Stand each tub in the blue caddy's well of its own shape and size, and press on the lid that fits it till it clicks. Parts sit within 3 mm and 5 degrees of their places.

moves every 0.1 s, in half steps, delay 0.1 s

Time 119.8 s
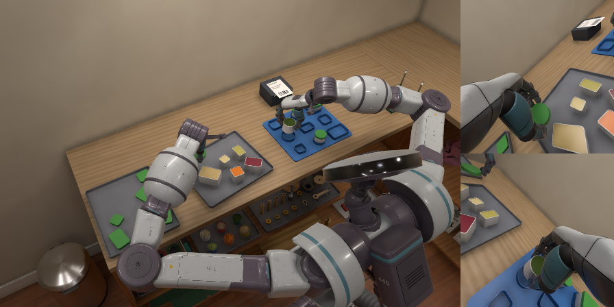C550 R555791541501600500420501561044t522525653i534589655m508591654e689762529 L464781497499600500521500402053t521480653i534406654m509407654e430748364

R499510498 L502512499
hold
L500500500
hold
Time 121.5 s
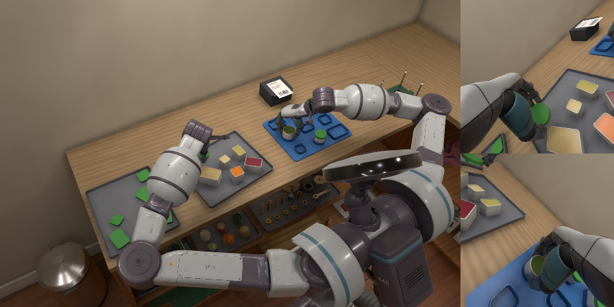C550 R555801541501600500420501561044t521525653i535589655m510591654e690764529 L465783497500600500521500402053t521480653i534406654m509407654e430749364

Rt500501500i500500501m500499500 L527502513e501490521
R501500502t500499500i500501500m500501500 L548502524
L568500533
Ri500501500m500501500 L582502540
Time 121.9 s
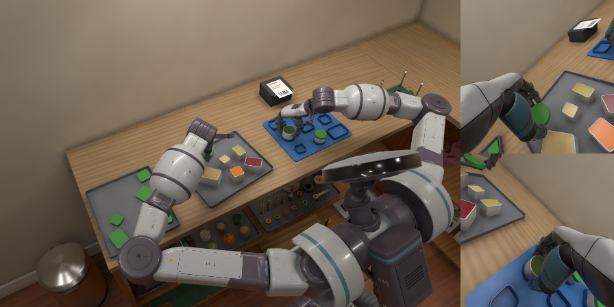C550 R555800541501600500420501561048t521523653i535590655m510592655e690765529 L470783499500600500522500402053t521480653i534406654m509407654e431747368

Rt500500499i500501500 L587504544e511484576
R500500500t500496500i500505500m500505500 L589502543
R500496500t500493500i499509500m500508500 L591500542
R500484500i499506499m500506499 L591504542
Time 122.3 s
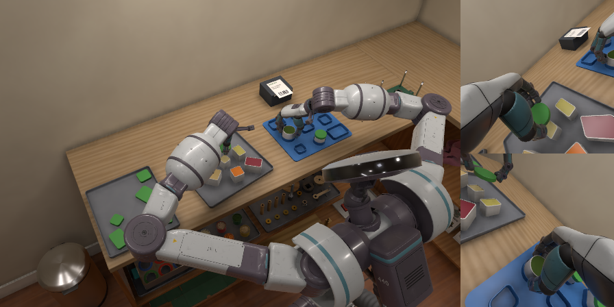C550 R555800541501600500420501561054t521520653i535594655m510596655e690764529 L491784509500600499522500402053t521480653i534406654m509407654e434744389

R500466500t500498500m500501500 L589504543e526488585
R501440502t500501500 L589502543e528482582
R503416501 L589500543e536482586
R511400502500502500500 L589502543502498499500e537490583
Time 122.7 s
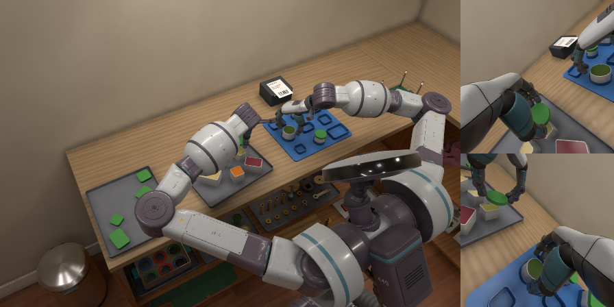C550 R555791541501600500421500561061t521517653i534598654m510599655e689760529 L510785519500600499522499402053t521480653i534406654m509407654e440741408

R521398508i500500501 L588504541e541492583
R539406516500502500500 L590504540e545492583
R556416521500502500500 L589502543e550492582
R575438525500504500500 L589502543e552490578
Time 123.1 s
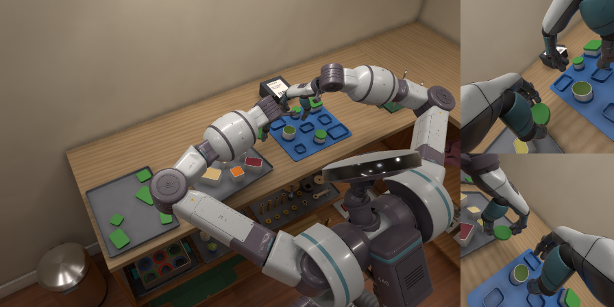C550 R561770543501600500421500562061t521517653i534598655m510599655e693753527 L529785528500600499523499403053t521480653i534406654m509407654e450739426

R589458531 L591502542e557494578
R595478534499502498500 L585502541e558494572
R598490535500502500500 L577504536e553492561
R598498535500502500500 L562506530
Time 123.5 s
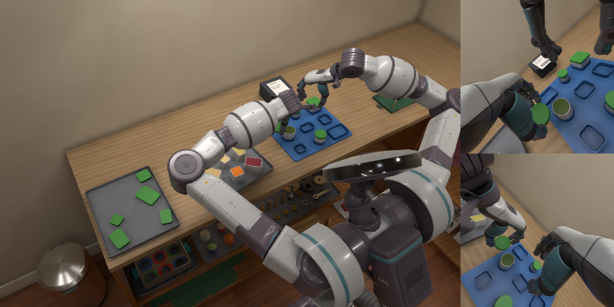C550 R580762550501600500422500563061t521517653i534598655m510599655e708752518 L547786537500600499523499403053t521480653i534406654m509407654e462738442

R592500534500502500500 L547506522
R578502529 L530508514
R562502522500502500500 L514510508
R535508511 L504512502
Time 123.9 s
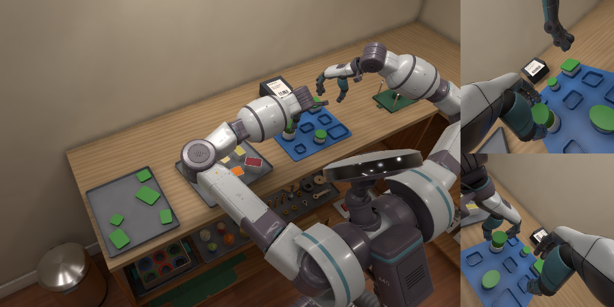C550 R599762557500600500423500564061t521517653i534598655m510599655e721754508 L556787541500600500523500403053t521480653i534406654m509407654e467738447

R512514504 L500512500
R500512500499500498500
R498506501
hold
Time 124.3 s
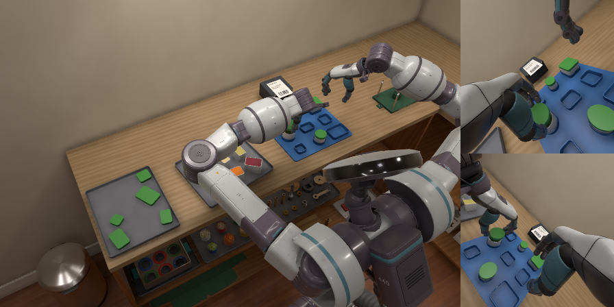C550 R602764557500600500423500564061t521517653i534598655m510599655e722754506 L557789541500600500523500403053t521480653i534406654m509407654e467740448

hold
L499510498
L498522497498502501500
L497528499
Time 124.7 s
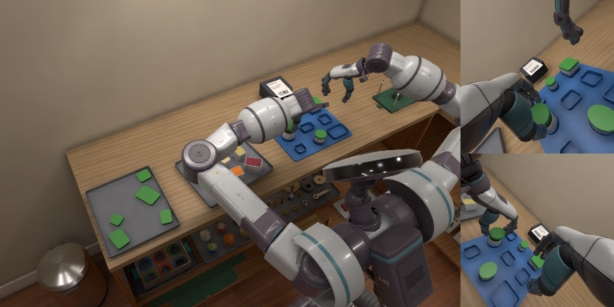C550 R602764558500600500423500564061t521517653i534598655m510599655e722754506 L557791541500600500522500403053t521480653i534406654m509407654e467741448

L498524501e497508499
L500522500e497508499
L502518499e497508499
L500516500e497508499
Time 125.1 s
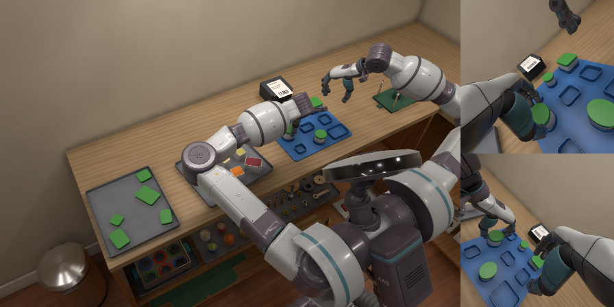C550 R602764558500600500423500564061t521517653i534598655m510599655e722754507 L556796541500600499522499402053t521480653i534406654m509407654e467743448

L500514500e496504498
L500510500e497508499
R500500500 Le501504502
hold
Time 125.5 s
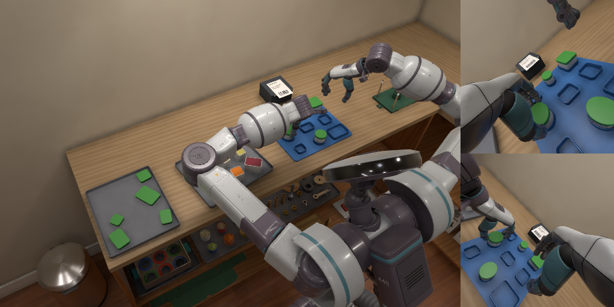C550 R602764557500600500423500564061t521517653i534598655m510599655e722754507 L556798541500600499522500402053t521480653i534406654m509407654e467744448

hold
L500506500t502492499i499503500m500504500
Lt502483497i499507499m500508499
L500510500t503473494i498512498m500513497
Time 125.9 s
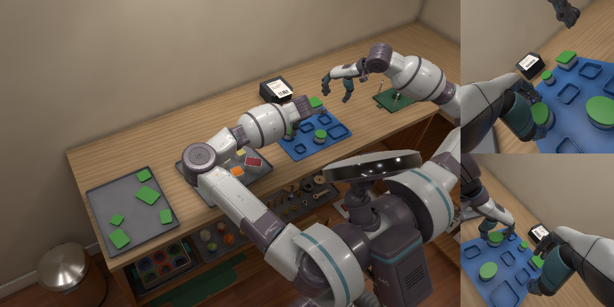C550 R602764557500600500423500564061t521517653i534598655m510599655e722754507 L556798541499600499522499402052t521479653i534406654m509407654e467744448

L500514500t503470494i498514498m500514497
L500518500t503470493i499515497m500515496
L501522502499500498500
L501522502i499515498
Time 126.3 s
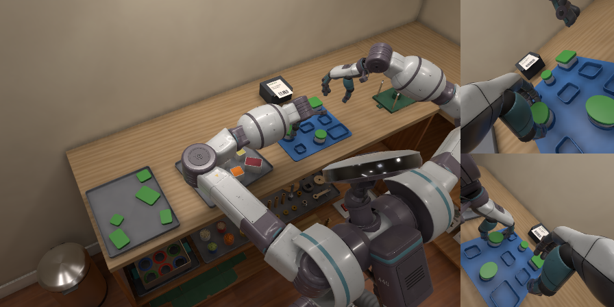C550 R602764557500600500423500564061t521517653i534598655m510599655e722754507 L556799541500600500522500402051t521479653i534407654m509408654e466745448

L501524502t502470494
L501524502
hold
hold
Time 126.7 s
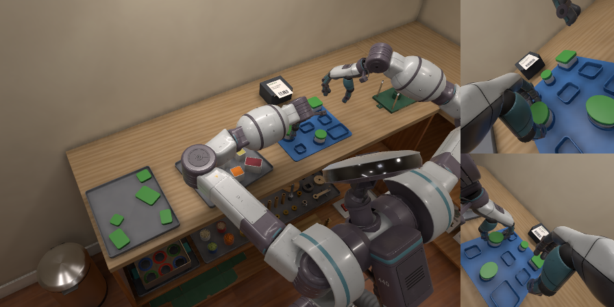C550 R602764557500600500423500564061t521517653i534598655m510599655e722754507 L556799541500600500522500402050t520479653i534408654m509409653e466745448

L500516500t503477496i499511498m499511498
L500510500t501492499i500504499m500504499
L501506502t500501500i500499500m501500500
L503504501m500499500
L502502499i500499500m500499500
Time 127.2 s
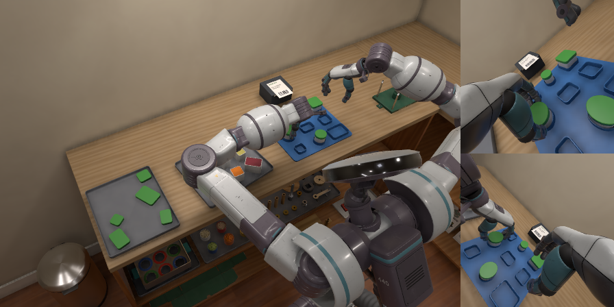C550 R602764557500600500423500564061t521517653i534598655m510599655e722754507 L556799541500600500522500402054t520481653i534407654m510408654e466745448

Lt501500500i500499500m500499500
Lt500502500i500497500m500497500
Lt501505500i499494500m500494500
Lt501503500m500494500
R497500499t500502500i500497500m499498500 L500498500t501501500
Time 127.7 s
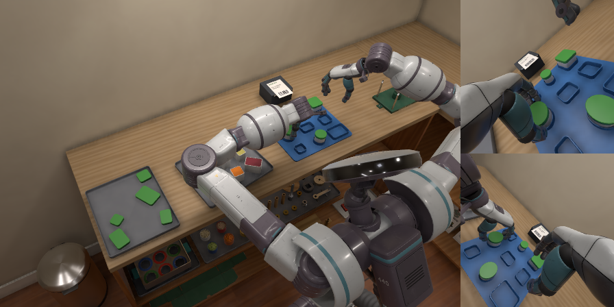C550 R602764557500600500423500564061t521517653i534598655m510599655e722754507 L556799541500600499521499402064t521485653i533401654m510401654e466745448

R490502495t500505500i500494500m499494500 L500484500
R480502491 L497466499m500500501e500476496
R473502487t500504500i500495500m500495500 L486442492500496500500e494462487
R465502482500502500500t500504500m500497500 L470426483500492500500e489456479
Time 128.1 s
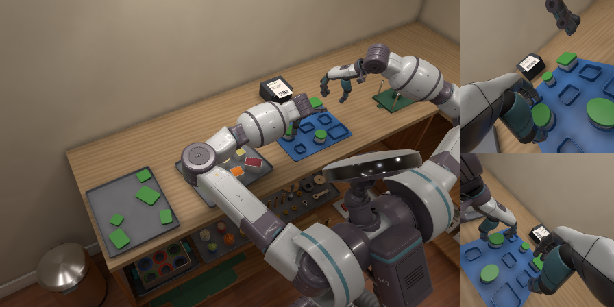C550 R598765556500600500423500564050t521522653i534592655m509593655e720754509 L555792540500600499523499403064t521485653i533400654m510400654e466741446

R454502477t500499500m500499500e473492524 L446436468500488500500e469464458
R443502474t500505499i499496499m500496499 L425456453500486500500e454476442
R436502470t500501500i500500499m500499500 L409476446500486500500e443492429
R435506468500502500500t500502500i500499500m500499500 L406490446498486501500t500499500e444496427
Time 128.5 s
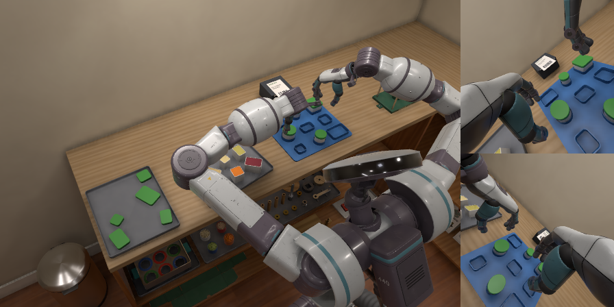C550 R589765551500600500424500565044t521525653i533589654m509589654e715753513 L543782533500600500531500405064t521485653i533400654m510400655e460735439

R436506470i500502500m500501500 L408498445497486499500e447502425
R437506471 L410500444497486499500e446508418
R436504470500502500500 L407500443498486501500e449506416
R436504470 L405500444498486501500e455506415
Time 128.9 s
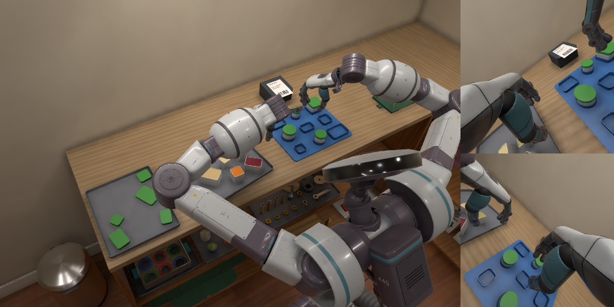C550 R573766544500600500425500566044t521525653i533590654m509590654e701752523 L521781519500600500542499409064t521484653i533400654m510400655e445736417

R436506470 L406500446498486501500e460506414
R436506470 L408500445498486501500e464506414
R437506469500502500500 L408500445498486501500e465512411
R437506469 L408500445500486500500e469514411
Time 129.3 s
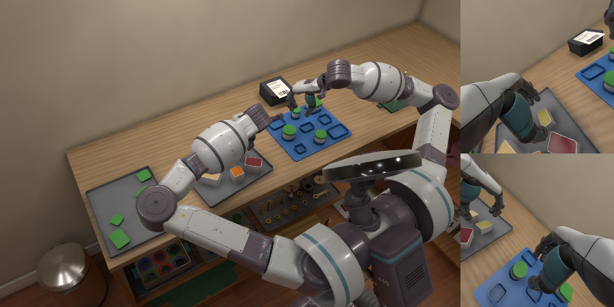C550 R560768537501600500426501567045t521525653i533590654m509590654e688751530 L501781507500600499551499414064t521484653i533400654m510400655e437739398

R436506470 L407502443500486500500e475512409
R436506470 L407500443498486501500e478512410
R436508470500502500500 L408500445498486501500e484510411
R436508470 L408500445500486500500e488510410
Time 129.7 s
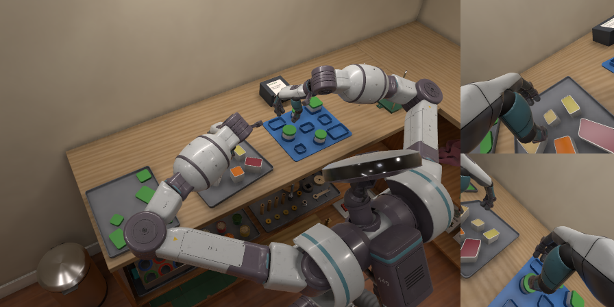C550 R546769530501600500427501568045t521525653i533590654m509590654e673750535 L481782495501600499559499420064t521484653i533400654m510400655e432741378

R436508470 L408500445500486500500e492512413
R437508469500502500500 L407500443498484501500e494514416
R437510469 L408500445498486501500e498512418
R436508470 L408500445500486500500
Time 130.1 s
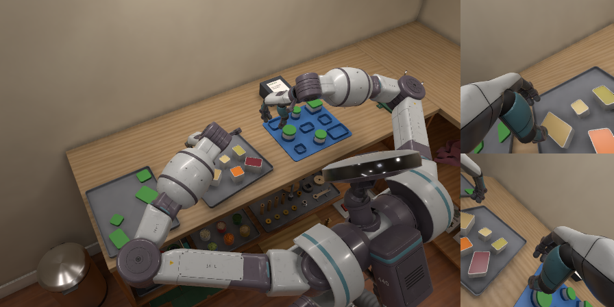C550 R534771525501600499428501569045t521525653i533590654m509590654e662749538 L464781485501600499567499426064t521484653i533400654m510400655e431744363

R437510471501502502500 L408500445500486500500
R437510471 L407502443498486501500
R437512469 L407500443499486503500e506512432
R437512469 L408500445501486502500e509510433
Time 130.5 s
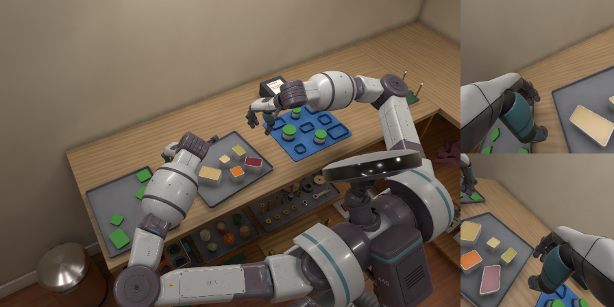C550 R518773517500600500428500570045t521525653i533590654m509590654e642749540 L441782471501600499575499434064t521484653i533400654m510400655e432748343

R437512469500502500500 L410500444500486500500e514510439
R438514470 L409502442500484500500e512512445
R437516471 L408500445499484503500e513510446
R438518470 L408500445499486503500e512510452
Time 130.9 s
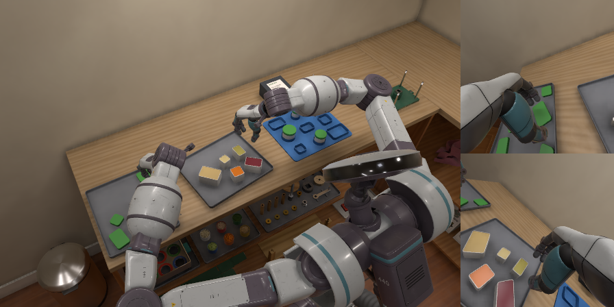C550 R505776511501600499429501570045t521525653i533590654m509590654e627749539 L421782459501600500582499443064t521484653i533400654m510400655e435750330

R438520470501502502500 L408500445500486500500e513508456
R441524471 L410504444500486500500
R443526474e440504488 L410510444500486500500
R449528476500502500500e449506490 L411522445499486503500
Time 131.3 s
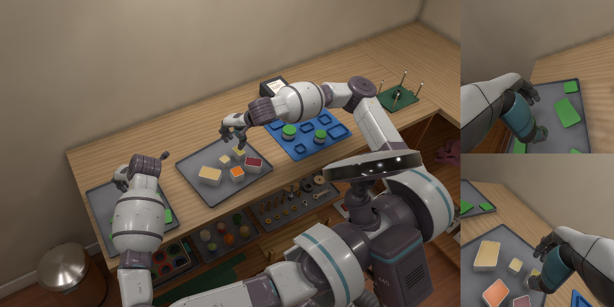C550 R494780505501600500430501571045t521525653i533590654m509590654e616749538 L404782449501600500587499450064t521484653i533400654m510400655e437752323

R458530479e456510490 L419538452499486503500
R470532486e470516493 L433554458499488503500
R483532492e486514497 L457560473501490502500
R492528495 L480560487
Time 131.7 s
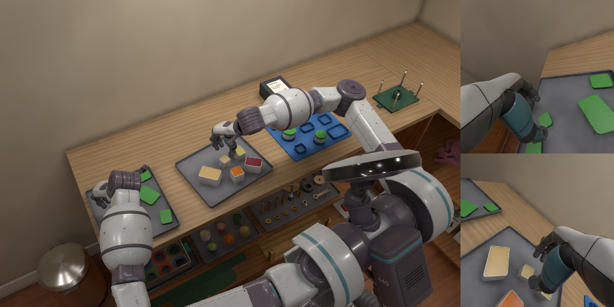C550 R485788501501600500430501572045t521525653i533590654m509590654e605752535 L387793438501600500591499459064t521484653i533400654m510400655e440755316

R499520498 L493546497
R500514500 L499530498
R501508502 L500512500
hold
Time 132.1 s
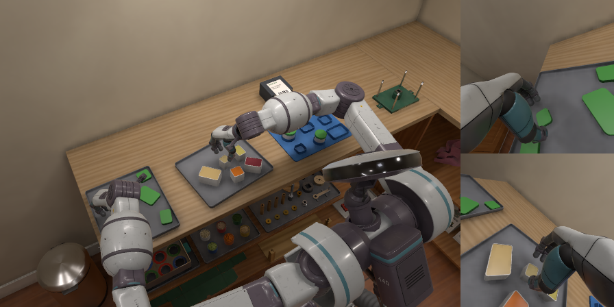C550 R485791501501600500430501572045t521525653i533590654m509590654e605754535 L386800438500600500592500460064t521484653i533400654m510400655e440756315

hold
hold
R500510500 L500512500t500497500i500504500m499504500
R500522500 L500522500t500495500i500505500m499505500
R500536500 L500528500m500505500
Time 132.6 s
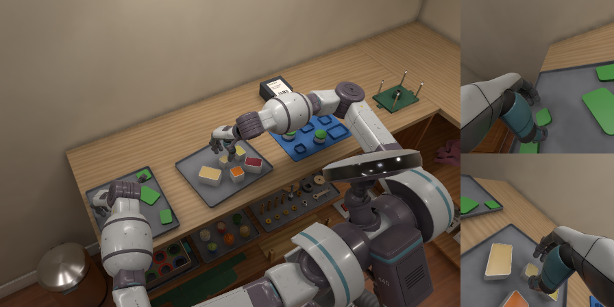C550 R485792501501600500430501572045t521525653i533590654m509590654e606755536 L386801438500600500592500460060t521483653i533402654m509402655e440756315

R500540500 L500528500t500496500i500504500m500504500
R503538501 L500524500t500499500i500501500m500501500
R503526501 L500518500t500496500i500502500m500502499
R500512500 L502510499t500499500m500501500
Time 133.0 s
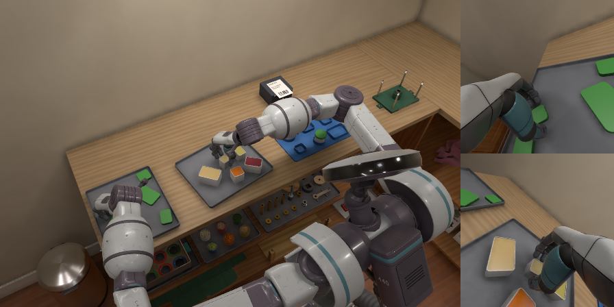C550 R485800501501600500430501572045t521525653i533590654m509590654e606760536 L386807438500600500592500460052t521479653i533406654m509406655e440757314

L502506499t500498500
Lt500496500i500502500m500502500
Li500503500
hold
Lt500496500i500503500
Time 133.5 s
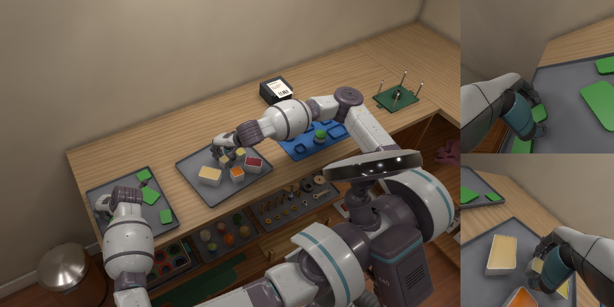C550 R485801501500600500430501572045t521525653i533590654m509590654e606760536 L386807438500600500592500460049t521477653i533407655m509409654e440757314

hold
Lt500497500
Lt500498500i500501500m500499500
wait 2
Rt500503500i500498500m500497500 Lt500496500i500503500m500503500
Rt500507500i500494500m500493500
Rt500510500i500491500m500491500 Lt500495499m500503500
Rt500511500i500490500m500490500 Lt500494499i500503500m500502500
R497502499t500499500i500499500m501500500 Lm500502500
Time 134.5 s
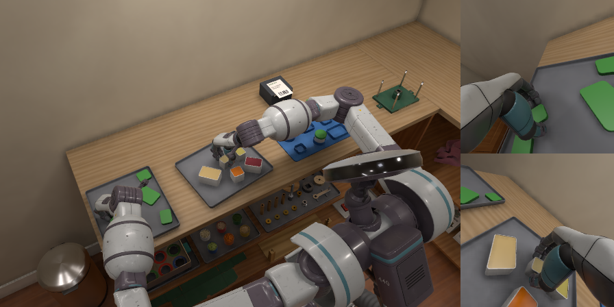C550 R485801501500600500430500572033t522531653i534584655m509584655e606760536 L386807438501600500592500460044t521475653i533409655m509411654e440757314

Rt501512497i499496499m500495498 Li500503500m500502500
R498502501502498499500t502525492i498491497m499489495 L500506500t500497500m500502500
R498502501t504534488i498485495m499484493
R498502501500500500500 Lt500496500i500504500m500502500
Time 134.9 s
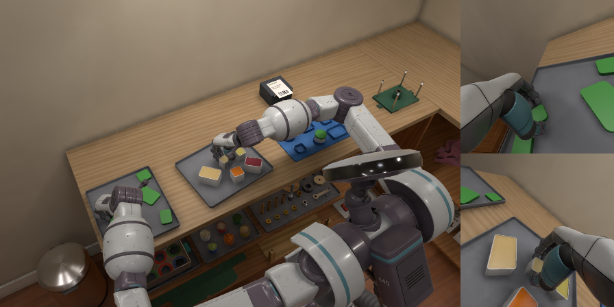C550 R485801501501600501430500571030t522533653i533584655m509583655e606760536 L386807438500600500592500460041t521472653i534410655m509413654e440757314

Rt503533489i498482495m499482493 Li500504499
Lm500503499
R500500500
hold
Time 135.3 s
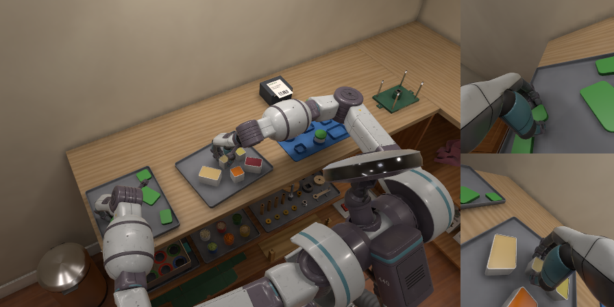C550 R485801501501600500430500571029t522533653i533584654m508583654e606760536 L386807438500600500592500460038t521472653i534412654m509413654e440757314

hold
R498492501e497488499 L500496500
R498478501e497480499 L500482500
R500456500e497472499 L503456501500502500500t501495499
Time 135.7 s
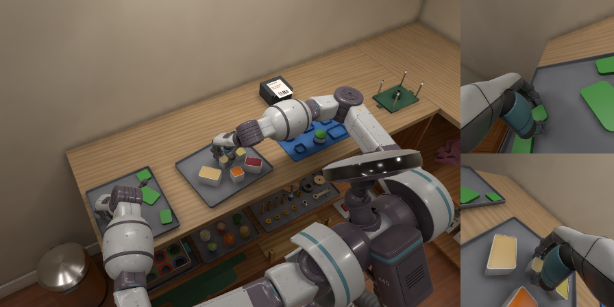C550 R485800501501600500430500571029t522533653i533584654m508583654e606758536 L386806438501600500592499460038t521472653i534413654m509414654e440757315

R502432499500498500500e496464498 L507426503500504500500
R514426503500490500500e519464504 L524412511500508500500
R537438510500478500500 L544414521500510500500
R560462516500468500500 L568430533500510500500
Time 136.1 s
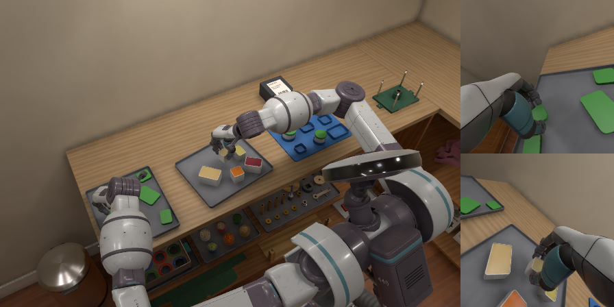C550 R487786502501600501426500567029t522533653i533584654m508583654e610752537 L390791439501600500590499456038t522471653i534412654m509414654e440754316

R572476520498466501500 L583448542500508500500
R577488520498466501500 L593470545499508498500
R577494520498464501500e604512510 L596486546499510498500e489484531
R577498520499464498500 L597496545499510498500e488482534
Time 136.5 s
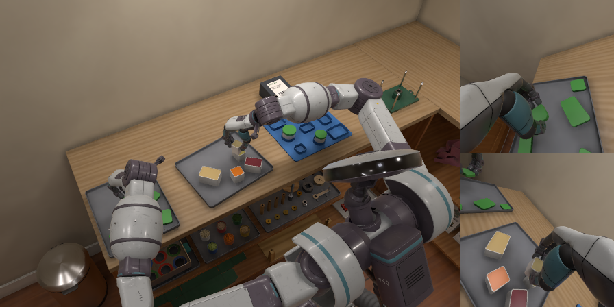C550 R502782506500600501412499547029t522533653i533584654m508583654e631754540 L408781448500600500587500450038t522471653i534412654m509414654e437752322

R577496520499466498500 L598496546500510500500e487486539
R577498520497466499500 L599500548499510498500e487490546
R577502520497464499500 L599502548499510498500e486488552
R577502520497464499500 L598500546499510498500e487486558
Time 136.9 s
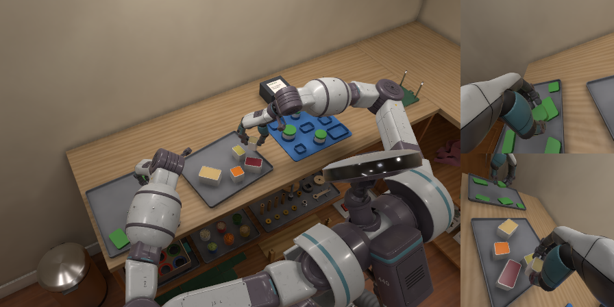C550 R518781510500600501403500522029t522533653i533584654m508583654e652757540 L429781458500600500583500444038t522471653i534412654m509414654e435750331

R577502520497466499500 L598500546499510498500e486486561
R578502519497466499500t502533488i499483495m500483494 L598500546500510500500t499496499i500502500e488484567
R578502519499466498500 L598500546500510500500e490480570
R577502520499466498500 L598500546499510498500
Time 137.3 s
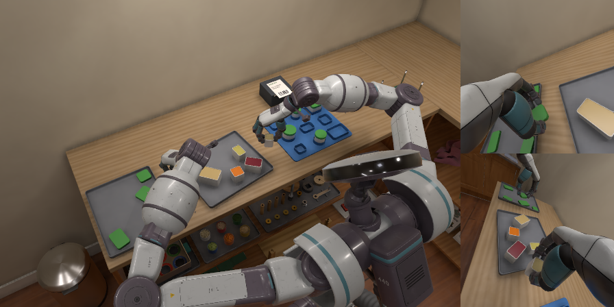C550 R534781514500600501400500497029t522533653i534583654m509583654e670760536 L450781468499600500579500438038t522471653i534412654m509414654e432746345

R577504520499466498500 L598502546499510498500
R575504521497464499500 L598500546499510498500
R577508520497464499500 L599500548499510498500e501476592
R575514521499466498500 L597500548500508500500e505474594
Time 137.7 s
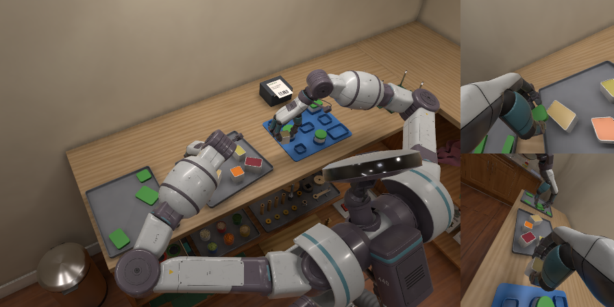C550 R550782518499600501404499471029t522533653i534583654m510583655e684763531 L471781477500600499574500433038t521471653i534413654m509414654e431742364

R571522519499468498500 L596498546502508499500e508480590
R556532514499476498500 L587500540501508497500e510486583
R537542510 L573500532499506498500e513488577
R522542505 L550504523e509494556
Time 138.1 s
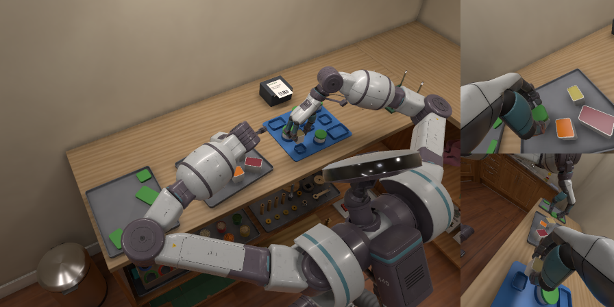C550 R564787522499600501412499452029t522533653i534583654m510583655e693767527 L491781487500600499570499429038t521471653i534413654m509414654e433739382

R508532502 L524512511e506502527
R502518499501500497500 L506514501e500502504
R499510498 L499512498
hold
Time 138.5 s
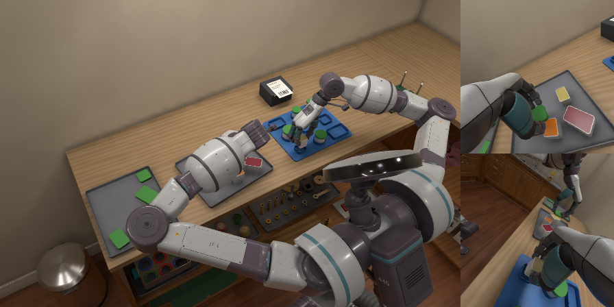C550 R566793522500600501412500452029t522533653i534583654m510583655e695768526 L496783489500600499570499428038t521471653i534413654m509414654e434739386

hold
hold
hold
R499510498500496500500
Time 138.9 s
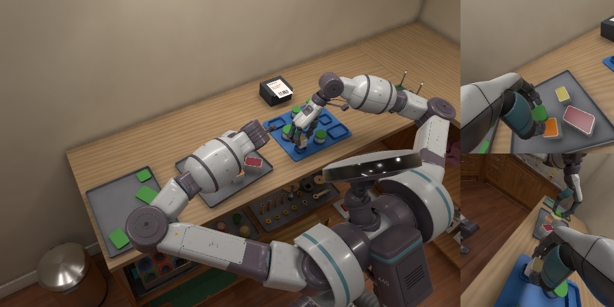C550 R566793522500600501412501452029t522533653i534583654m510583655e695768526 L496783489501600499569499428038t521471653i534413654m509414654e434739386

R501518497500494500500
R502524499
R502526499
R502526499
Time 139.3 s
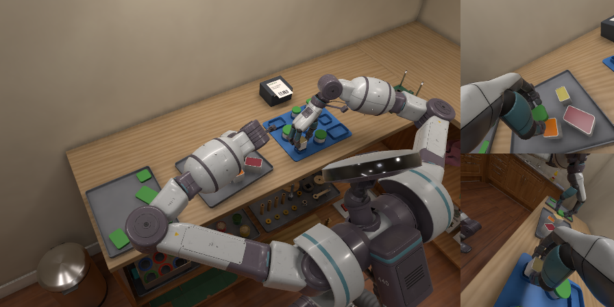C550 R566797522500600501413501450029t522533653i534583654m510583655e695770526 L496783489501600499569499428038t521471653i534413654m509414654e434739386

R500522500
hold
R500504500
R500502500
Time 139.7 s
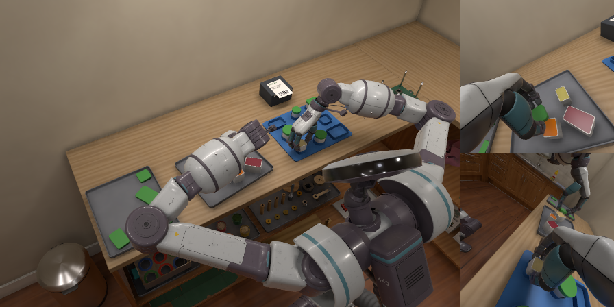C550 R566800522500600501413501450029t522533653i534583654m510583655e695771525 L496783489501600499569499428038t521471653i534413654m509414654e434739386

hold
Rt502525493i498487497m499486495
Rt501509498i499496499m500495498
R500500500t500499500i500501500m500501500 Lt501495499
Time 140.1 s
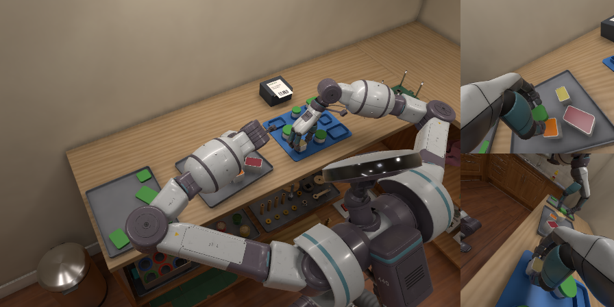C550 R566800522500600501413501450030t522533653i534584655m510583655e695771525 L496783489501600499569499428038t521471653i534413654m509414654e434739386

hold
Ri500501500m500501500
Rt500500499i500501500m500501500
Rt500498500i500503500m500503500
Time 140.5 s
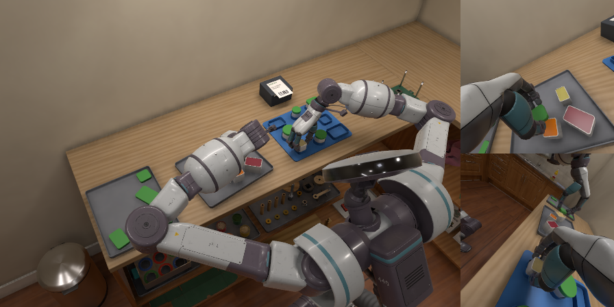C550 R566800522500600501413501450034t522531653i534586655m510585655e695771525 L496783489501600499569499428038t522471653i534412654m509414654e434739386

Rt500494500i500507500m500506500
R500496500i500505500
R500484500t500497500i500502500m499502500
R500468500 L503500501
